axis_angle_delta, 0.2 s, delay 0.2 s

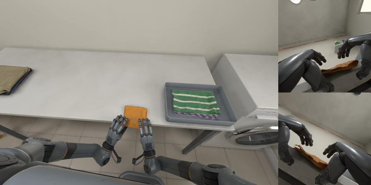R 411 40 798, 94 32 -10, 10 2 99, 72, tips 16 3 124, 28 91 125, 6 91 125, -17 91 121. L 405 135 802, 90 -43 -9, -9 0 -100, 71, tips 16 -3 124, 28 -91 125, 6 -91 125, -17 -91 121. Base. Head 9 52. Camera 125 11 1466, 61 9 -78, 15 -99 0

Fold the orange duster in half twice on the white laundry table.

right position: 0.2 -0.1 1.2; rotation: -1.00 -0.04 -0.02 0.1; gripper: 6.8; thumb: 0.0 0.2 0.0; index: 0.0 -0.2 0.0; middle: 0.0 -0.2 0.0; ring: 0.0 -0.5 0.0
left position: 0.2 0.0 1.2; rotation: -0.19 0.98 0.00 0.5; gripper: 6.8; thumb: 0.0 -0.2 0.0; index: 0.0 0.1 0.0; middle: 0.0 0.2 0.0; ring: 0.0 0.4 0.0
base: 0.0 0.0 0.0
